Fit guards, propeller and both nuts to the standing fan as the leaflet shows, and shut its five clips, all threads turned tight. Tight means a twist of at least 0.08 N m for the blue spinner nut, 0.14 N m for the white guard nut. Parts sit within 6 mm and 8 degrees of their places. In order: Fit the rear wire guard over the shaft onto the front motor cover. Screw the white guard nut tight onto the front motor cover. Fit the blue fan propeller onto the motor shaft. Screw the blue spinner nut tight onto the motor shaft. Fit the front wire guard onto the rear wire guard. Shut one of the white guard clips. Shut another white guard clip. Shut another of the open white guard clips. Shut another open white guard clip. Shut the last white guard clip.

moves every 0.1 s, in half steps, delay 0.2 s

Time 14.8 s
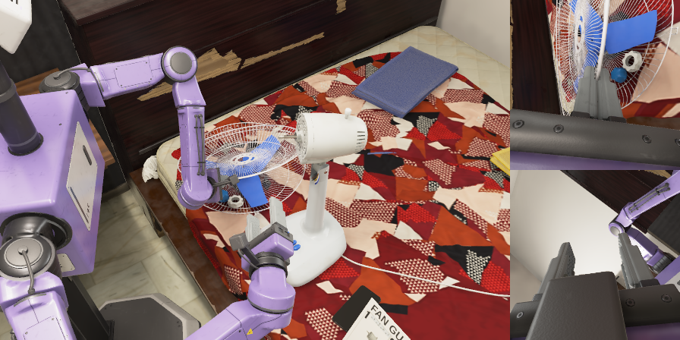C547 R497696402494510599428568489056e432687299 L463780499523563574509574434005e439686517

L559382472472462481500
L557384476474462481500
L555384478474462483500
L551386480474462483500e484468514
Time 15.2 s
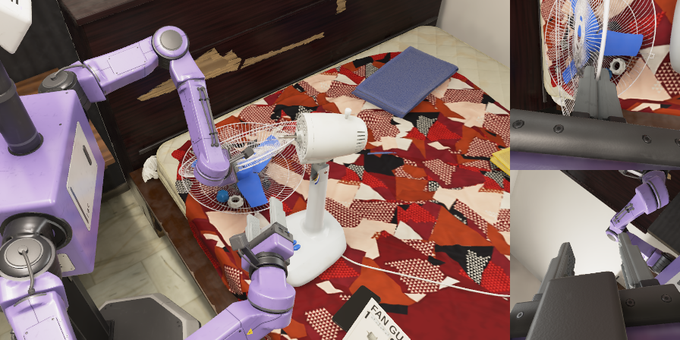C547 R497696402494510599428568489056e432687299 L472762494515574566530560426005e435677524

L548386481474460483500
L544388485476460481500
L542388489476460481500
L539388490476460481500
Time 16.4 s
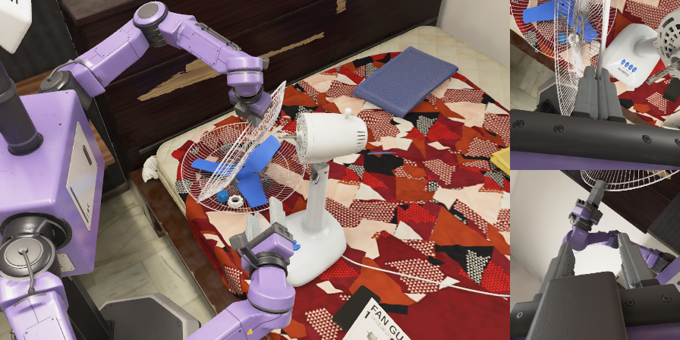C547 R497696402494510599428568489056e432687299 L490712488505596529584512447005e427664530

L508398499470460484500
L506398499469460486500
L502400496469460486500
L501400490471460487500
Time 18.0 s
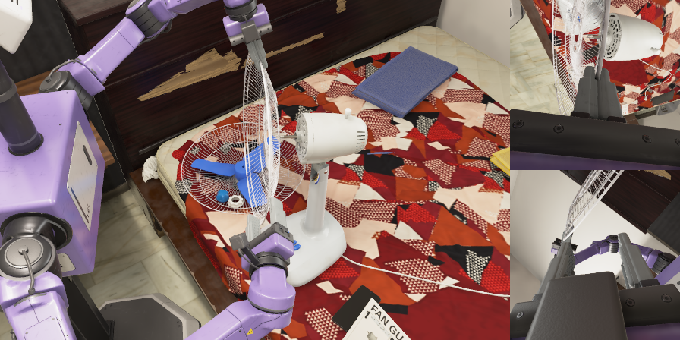C547 R497696402494510599428568489056e432687299 L497668485524597492595478521005e424658531

R507522545490510497500 L532504506500498504500
R509536561478516496500 L547506507
R511544564468520494500 L555508508
R511548564460524494500 L557508508498500502500
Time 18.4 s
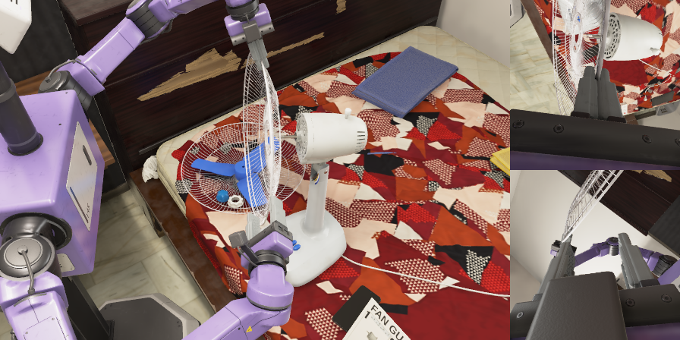C547 R497697403496511599428568489056e432687299 L497668485524597492595478521005e425658530

R509548565459526489500 L555508508
R506546573460526483500e537454528 L549506508e519498472
R505544583464524476500e548442540 L543504507e522496468
R504536589471522473500 L536502506
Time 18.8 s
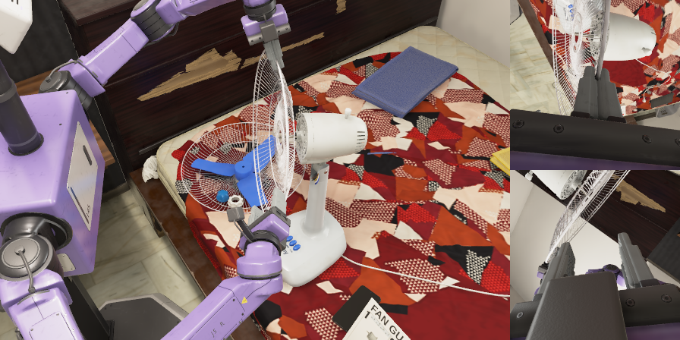C547 R499704413506527596428568485056e436685302 L506670486522597491596480522005e429657525

R504530591479518471500 L527502507
R502524587485516472500 L522500504
R500520574489510475500e545420567 L514500502
R497516562492508479500e538466555
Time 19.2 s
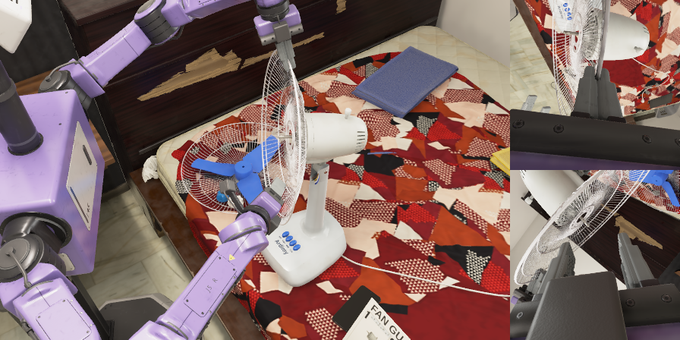C547 R500711426522543588434573481056e444676309 L513671487522597491596481522005e432657520

R498512552496506483500
R501508546498506486500
R503506545500508484500 L500496498
R505506547500508484500
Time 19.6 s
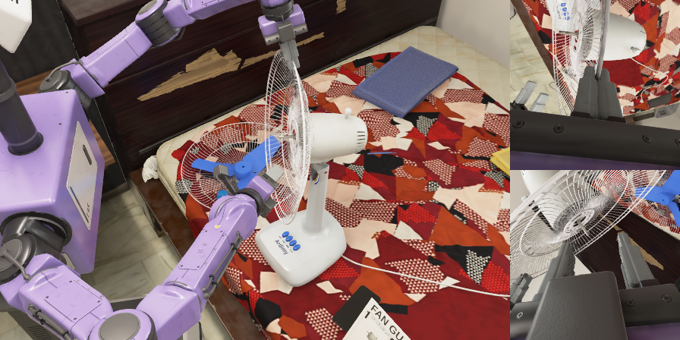C547 R500714439533544583444580480056e450668318 L515671488522597491596481522005e433657519

R506510569498510478500
R509514596500514468500
R512518622502516460500
R517516635507520457500
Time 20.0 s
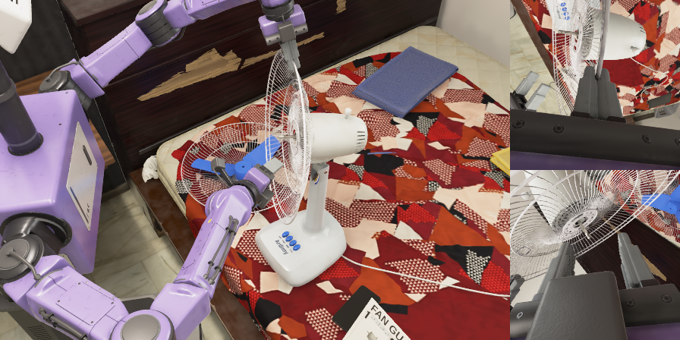C547 R501716446539542582450584481056e455677322 L515671488522597491596481522005e433657518

R521512639509520455500
R523512635509522455500e522598645
R527510616508520461500e509582632
R532510590504518466500e500564611
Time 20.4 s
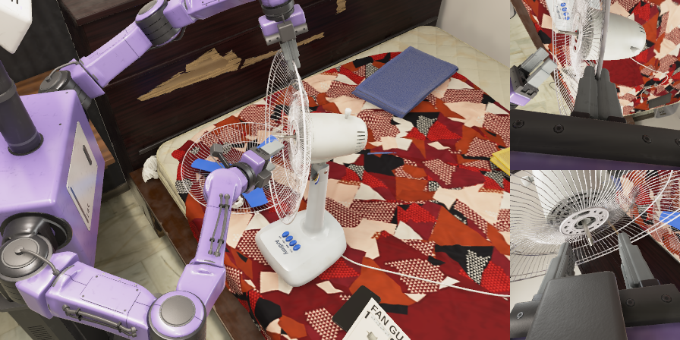C547 R503719465554532578467593485056e463691340 L515671488522597491596481522005e433657518

R528506555502514478500e497536576
R519504528e497520542
R509502511e498508518
hold
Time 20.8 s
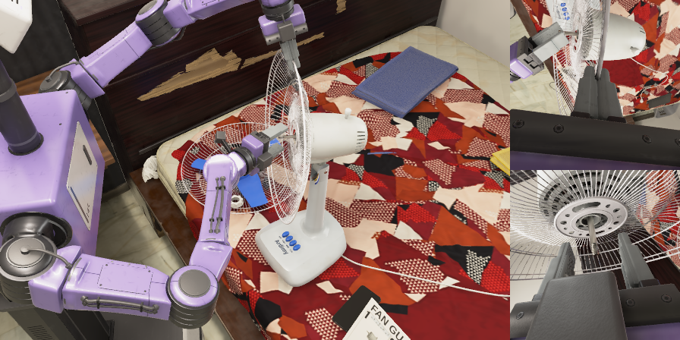C547 R508720481566518573483598491056e464702358 L515671488522597491596481522005e433657518

hold
L498498500
hold
R504500500 L502498502
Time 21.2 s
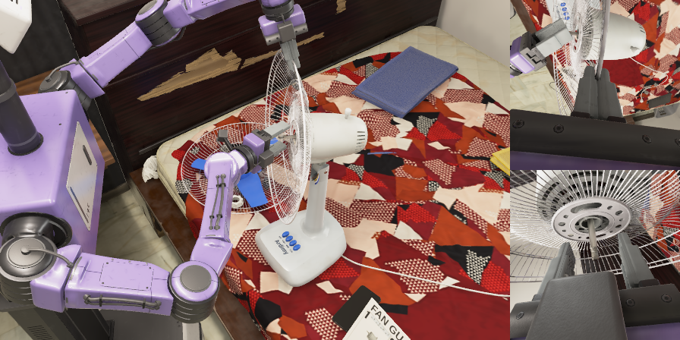C547 R509721483567516572485599491056e463703360 L515671488522597491596480522005e433657518

R510502501 L508496503
R516502502 L512496501
R520502502 L512496501
R520502502 L510498501
R520502502
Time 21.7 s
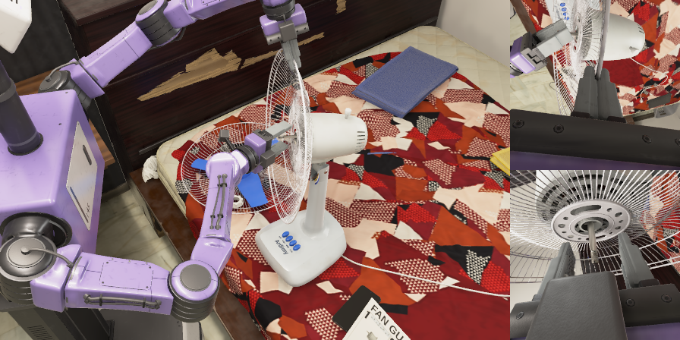C547 R510721483567516572485599491056e463703360 L516671488522597491596481522005e434657518

R520502502
R520502502
R520502502
R520502502
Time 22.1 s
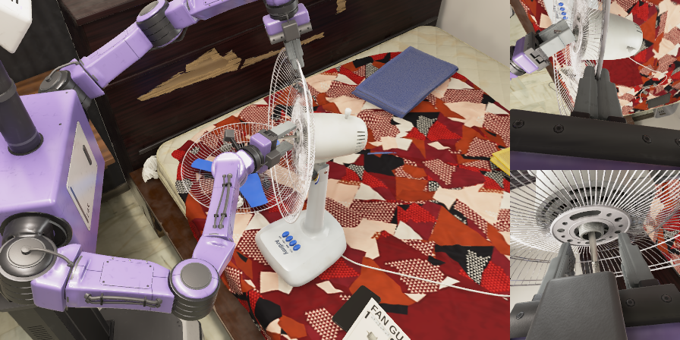C547 R513721483567516572485599491056e463703361 L518671489522597491596480522005e434656516

R516502502
hold
hold
hold
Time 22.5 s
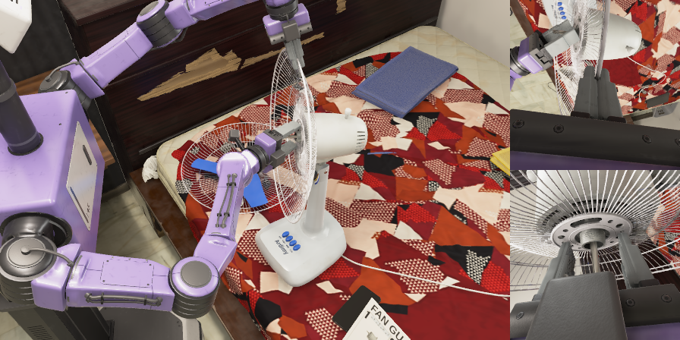C547 R516722484567516572486599491056e463703362 L518671489523597491595479522005e434657517

L498500500500500502510
hold
L498500500
hold
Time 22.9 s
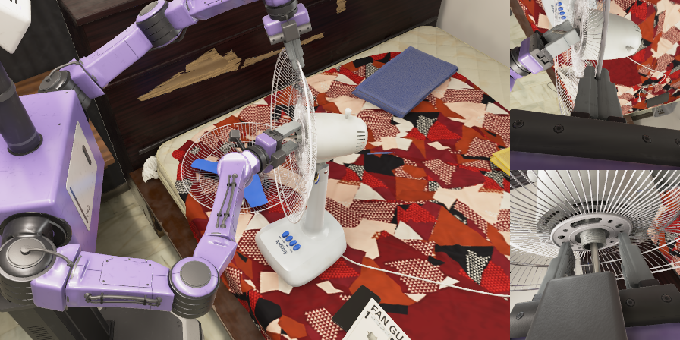C547 R516722484567516572486599491056e463703362 L518671488523597491595479522014e434657517

hold
R498500500
R492500497
R490500499
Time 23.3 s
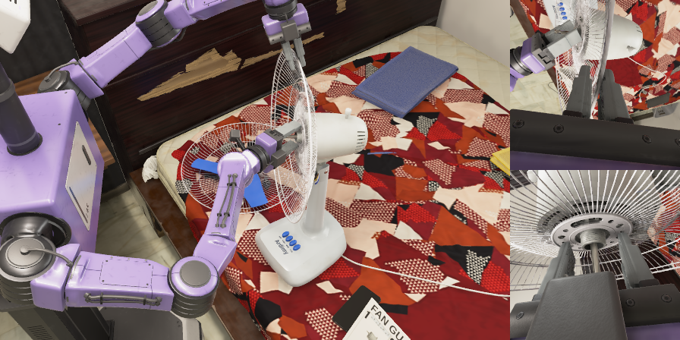C547 R516722484567516572486599491056e463703362 L517671488522597491595480522015e434656516

hold
R494498499
hold
hold
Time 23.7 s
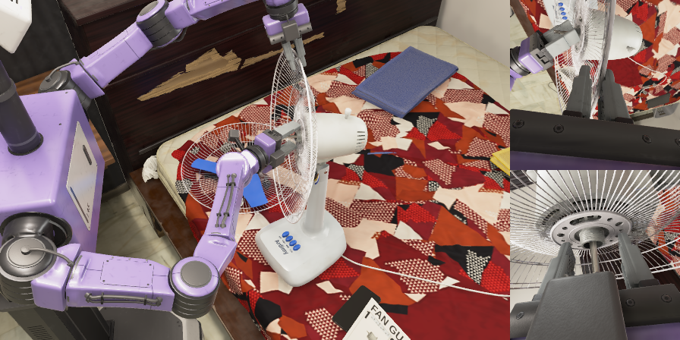C547 R515722484567516572485599491056e464703362 L518671488522597491596480522015e434656516

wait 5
L498498500
hold
hold
L498498500500500500540
L498498500500500500540
L498500500500500500534
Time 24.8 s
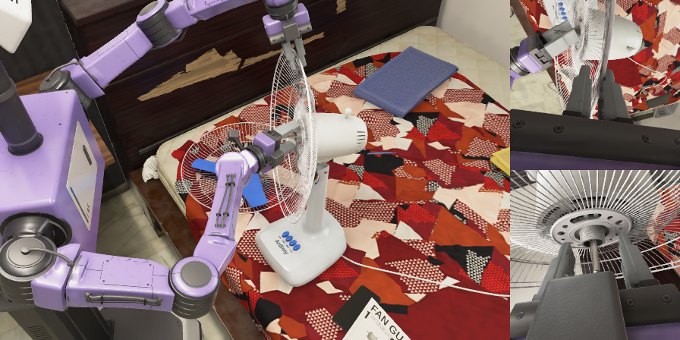C547 R515722484567516572485599491056e464703362 L518671488522597491596480522015e434656516

hold
hold
hold
R490498499 L498490500
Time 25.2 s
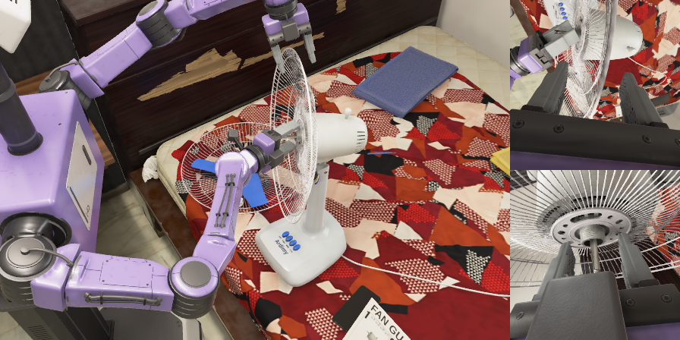C547 R515722484567516572485599491056e464703362 L517671488522597491596480522064e434656516

R468494494 L492468501
R445490490 L483444504500502500500
R425488486500498500500e499502474 L473426509500508500500
R423484471502492500500 L456428517500516502500
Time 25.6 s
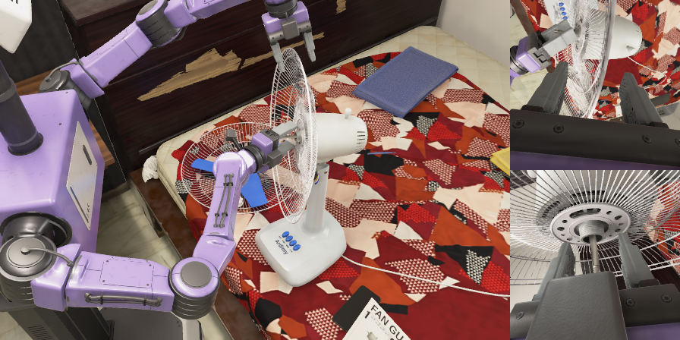C547 R513721483567516572485599491056e464702361 L517669489522597491596480522064e434656516

R442478443508478501500 L428458532500526504500
R470474412510466501500 L404500546498534504500
R495470387511458505500 L393546552496536504500
R504468374509454507500 L395580553496536504500
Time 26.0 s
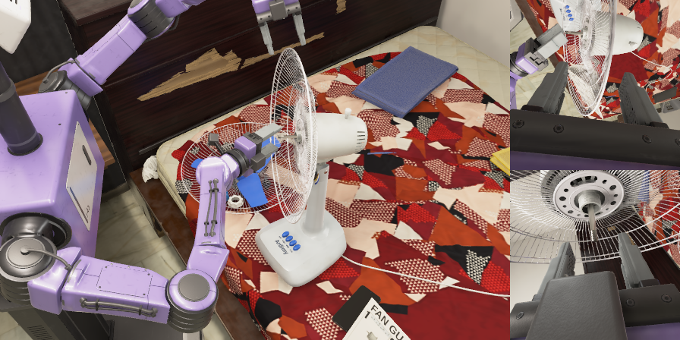C547 R502719478563515576486599492056e463702355 L510660492520597489597481514064e431650517

R507464366507452511500 L402602549496536504500
R504462360503452512500 L408616546496536504500
R498458357500452516500 L417624543496534502500
R494456354500454518500 L423630542496534502500
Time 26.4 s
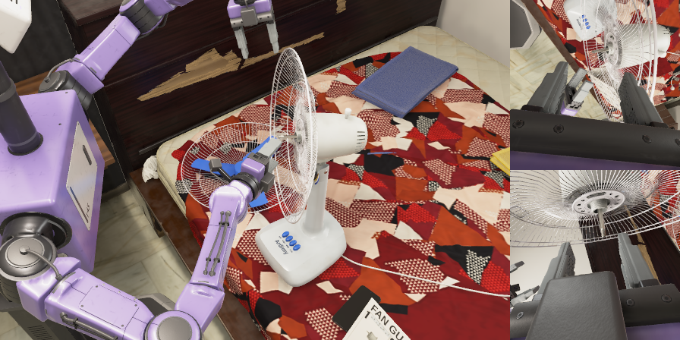C547 R503715462546514588484599493056e459698332 L496669499517597484598482498064e420658535

R488454356498456518500 L431634539498534500500
R482454353498456518500 L437638537498534500500
R478456353496458518500 L442640534498534500500
R476456352496460518500 L446640532498534500500
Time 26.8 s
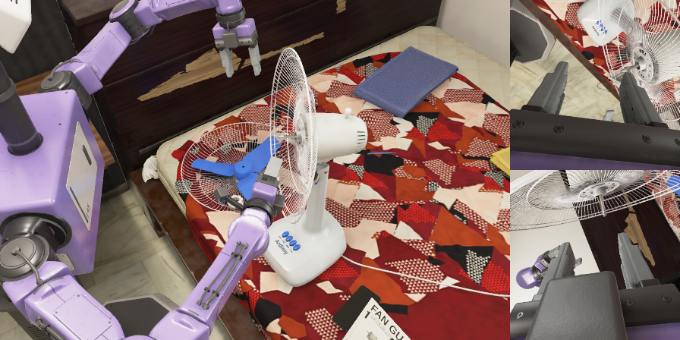C547 R502708438520517597478597488056e450684315 L483691506514597479596482478064e407671547

R474456354494462517500 L452642531500536500500
R475460362494466513500 L456644529500536498500
R481466381497474512500 L460646530500536498500
R486474408 L463646528500536498500
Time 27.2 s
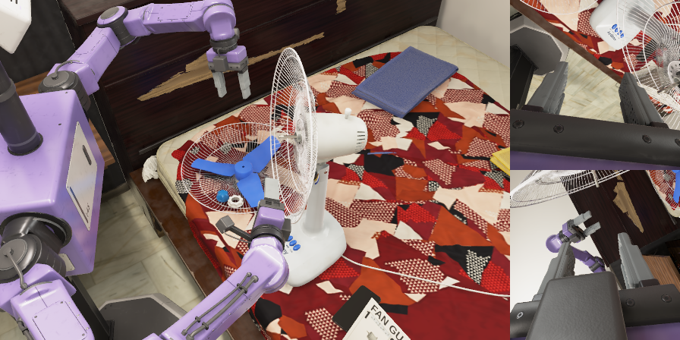C547 R498701416499520598472594481056e441677305 L475712511510597477590481461064e395679553

R492484443498490504500 L467648526502538498500
L471648525502538498500
R499496488 L473650523502538496500e482530500
L477650522502538496500
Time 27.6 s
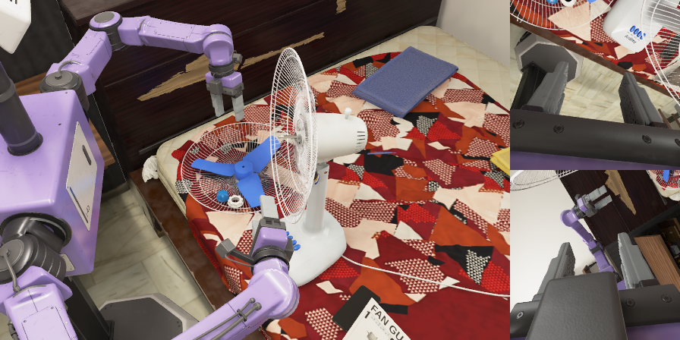C547 R496698402489521597471593477056e434676301 L470735515506597476580481444064e387683554

L481652522504538496500
L484650518504538496500
L488652517504538496500
L490652515504540496500
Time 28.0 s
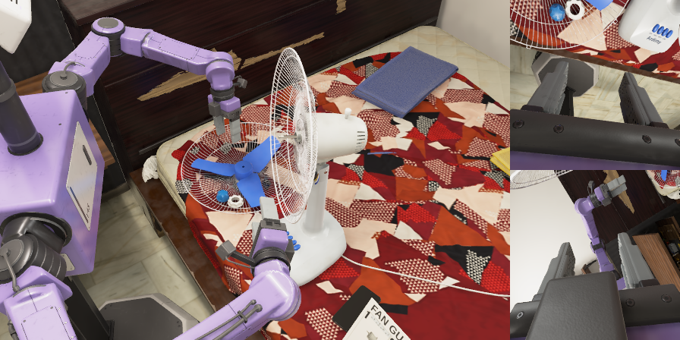C547 R496697402488521597471593476056e434676301 L466758518503597476567480428064e386688554

L492652513504540496500
L497652512505540494500
L499652510507540495500e547558475
L501652508507540495500
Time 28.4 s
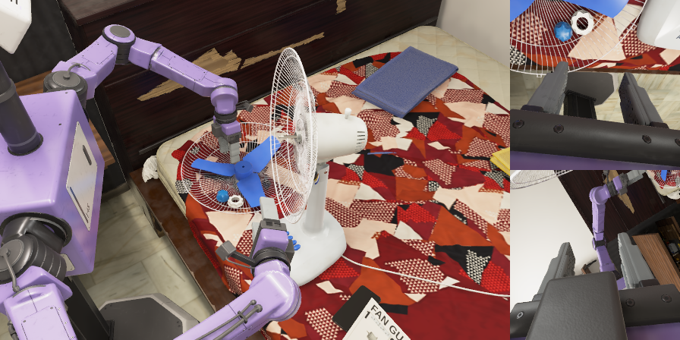C547 R496697401488521597471593476056e434676301 L465781521499597477550481415064e390693553

L502652504507540495500
L504644500507536493500
L504624496505530494500
L503596494503522494500
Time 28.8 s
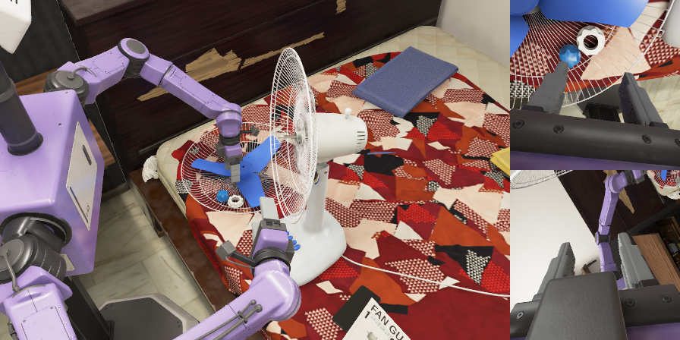C547 R496697401488521597471593476056e434676301 L465805522497598481530483406064e398702549

L503558494
hold
L500510498
hold
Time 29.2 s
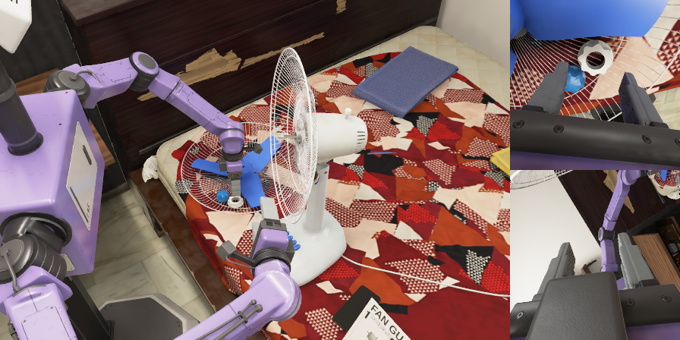C547 R496697401488521597471593476056e434676301 L465819521497598482519483403064e404710543

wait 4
L502498500
hold
hold
hold
L498518496
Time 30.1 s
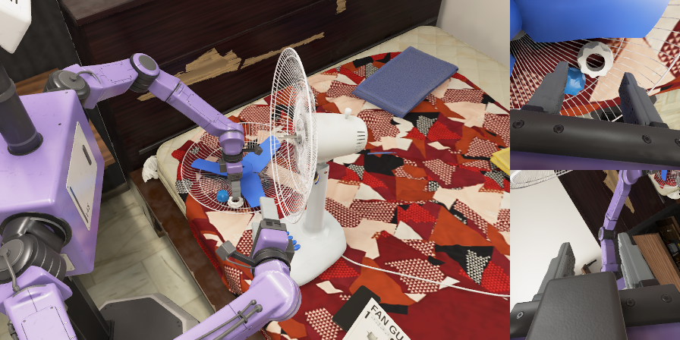C547 R496697401488521597471593476056e434676301 L466820521497598483518483403064e405711543

L497534492502500498500
L495546489
L497548490
L497544492
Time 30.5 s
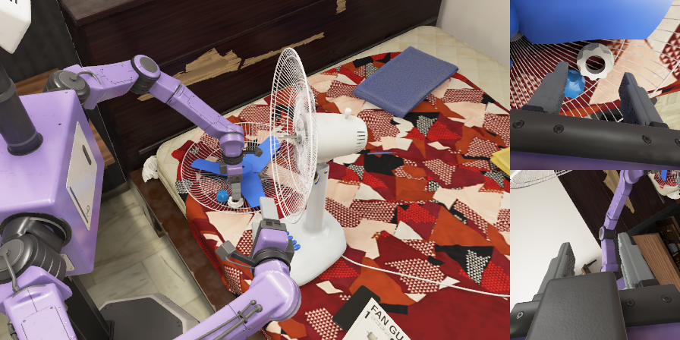C547 R496697401488521597471593476056e434676301 L466823520498599483518484403064e405712542

L499540492
L499538494
L499534494
L500524496
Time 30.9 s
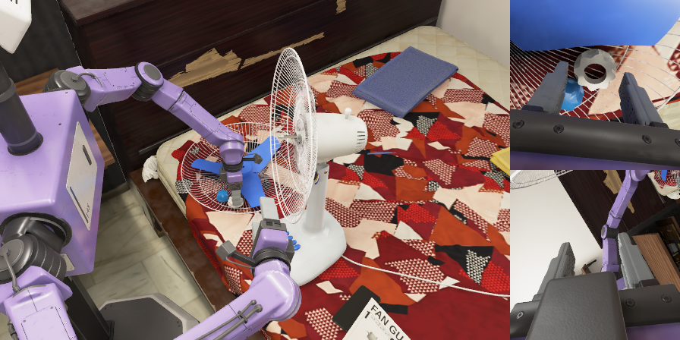C547 R496697401488521597471593476056e434676301 L465830519498599483518484403064e407716539

hold
hold
hold
L498502500
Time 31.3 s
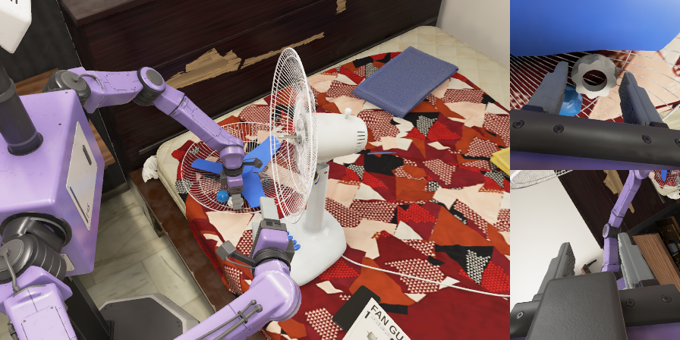C547 R496697401488521597471593476056e434676301 L465833518498599483518484403064e408719536

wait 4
L500502500
hold
hold
hold
L500500500500500500497
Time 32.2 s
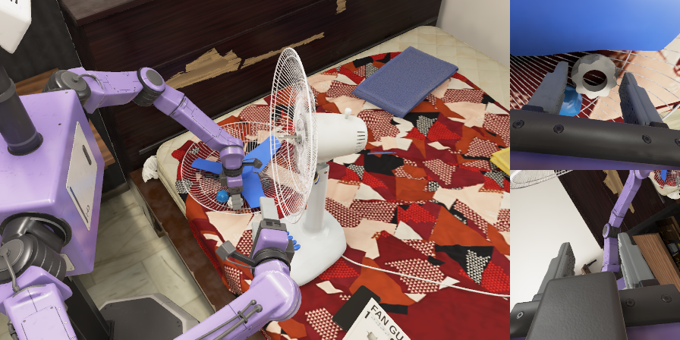C547 R496697401488521597471593476056e434676301 L465834518498599483518484403064e408719536

hold
L500500500500500500497
hold
L500502500500500500497
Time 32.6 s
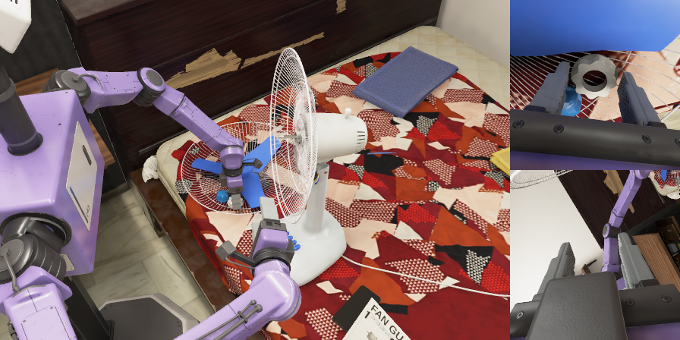C547 R496697401488521597471593476056e434676301 L465834518498599483518484403058e408719536

hold
L500502500500500500497
hold
L500500500500500500497
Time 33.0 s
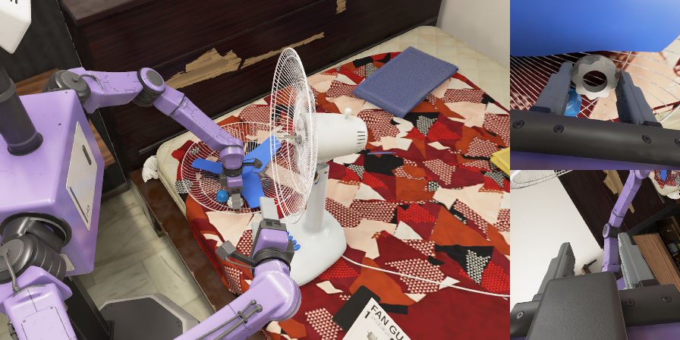C547 R496697401488521597471593476056e434676301 L465834518498599483518484403054e408719536

hold
L500500500500500500497
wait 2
L500484504
L501466506
L501452508
L501442508500498498500
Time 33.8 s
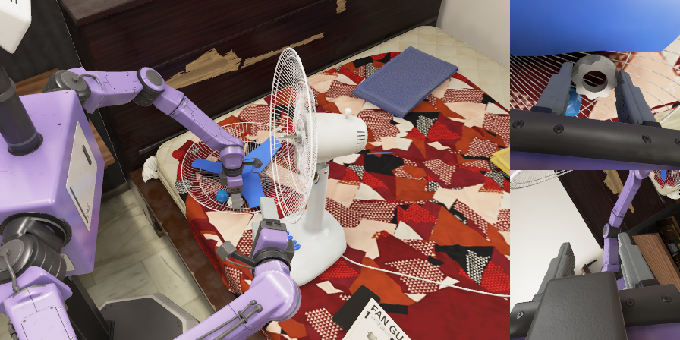C547 R496697401488521597471593476056e434676301 L465833518498599483518484403053e408719536

L508426505503496490500e467458541
L516410500504492482500
L530390485509486471500
L544376471510480463500
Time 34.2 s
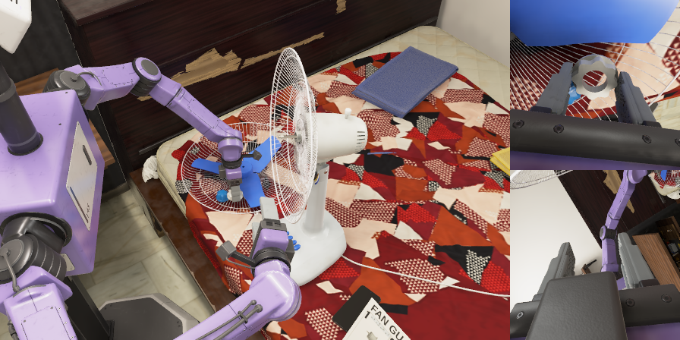C547 R496697401488521597471593476056e434676301 L466824520500599484519484403053e405714541

L552370453513476457500
L557368444511474455500
L558368434511474453500
L556368430511476453500e483484510
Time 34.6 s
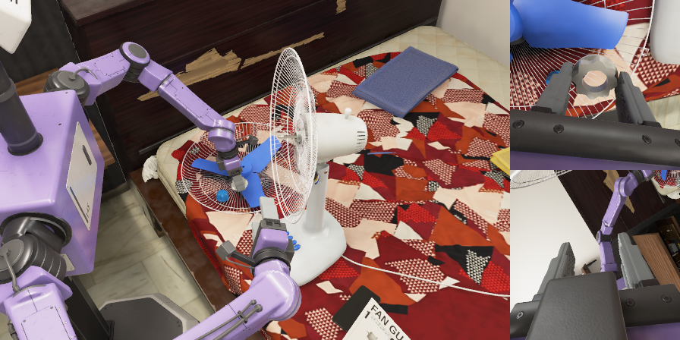C547 R496697402488521597471593476056e434676301 L471808517517598490525486404053e398705548

L552368427512476451500e493490505
L550366427512478449500e502496500
L546362427512480447500
L543358426510482447500
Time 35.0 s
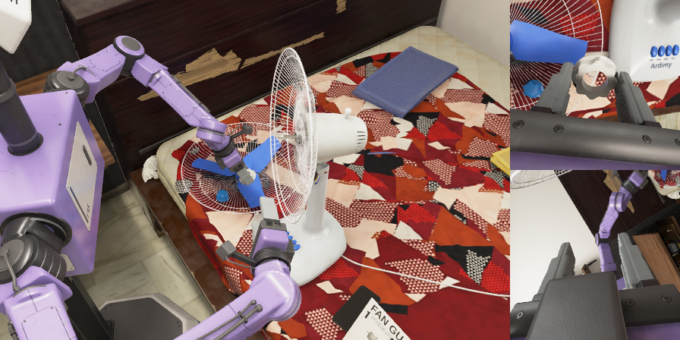C547 R496697401488521597471593476056e434676301 L480785505544590501534485407053e395701550

L536356428510484447500
L530354429508486447500
L526354432506490444500
L522352434504492444500e534504486
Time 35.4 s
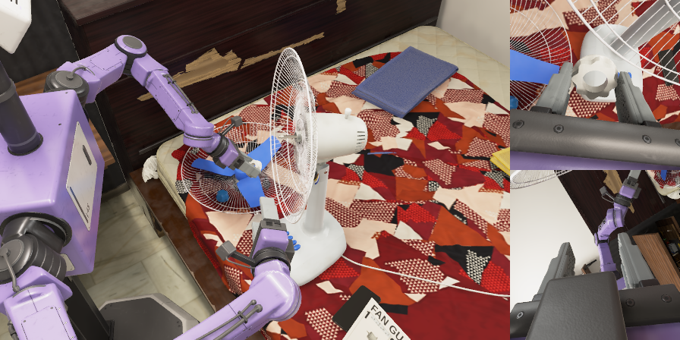C547 R496697401488521597471593476056e434676301 L486767496563577510538481409053e397700550

L519354440504494444500
L518356444502496444500
L521362452500498444500
L527372461498500443500
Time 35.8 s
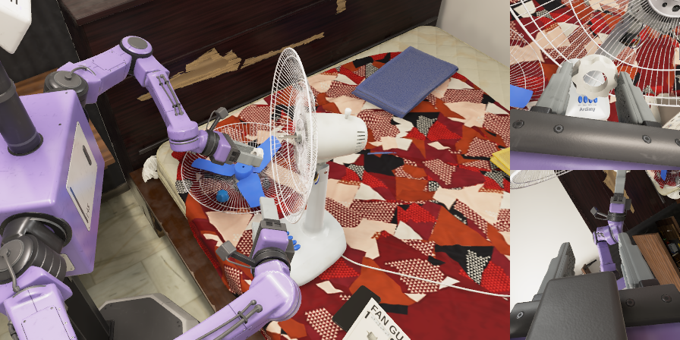C547 R496697401488521597471593476056e434676301 L490742485584552516535472411053e402700548

L543396473498500447500
L560424485499500452500
L571458498500500466500e524516483
L576484505e522516482
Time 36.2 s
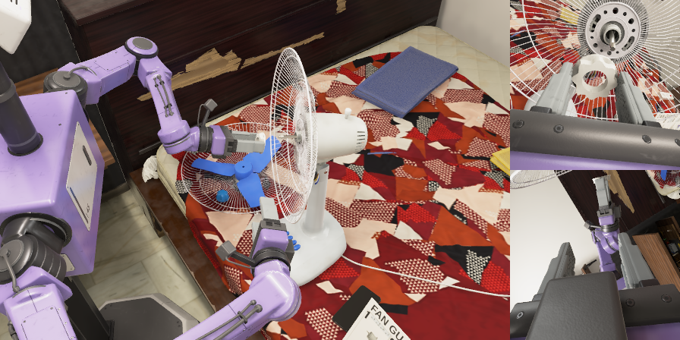C547 R496697401488521597471593476056e434676301 L494723479595526517526463411053e407699546

L573500510
L569508510
L549506510
L530504505
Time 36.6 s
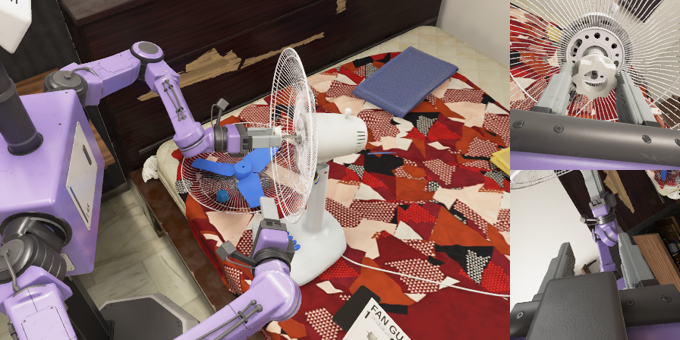C547 R496697401488521597471593476056e434676301 L506719479597515517522460411053e411702543

hold
hold
hold
hold
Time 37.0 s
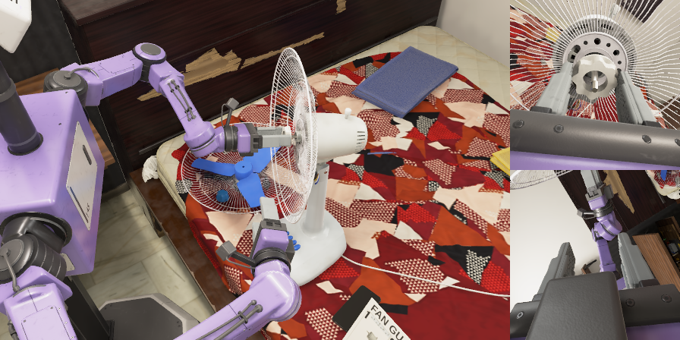C547 R496697401488521597471593476056e434675301 L511720480597515517521460411053e413702542

L510504501
L518506502
L524506503500502500500
L522504502
L520504502
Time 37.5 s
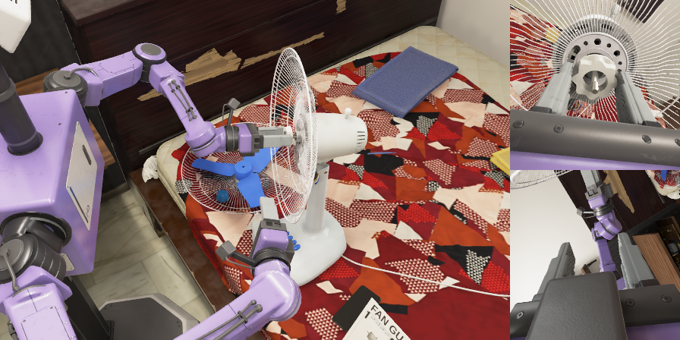C547 R496697401488521597471593476056e434675301 L511720480597515517521460411053e413702542

L518502502
L518502502
L516502502
L514502502
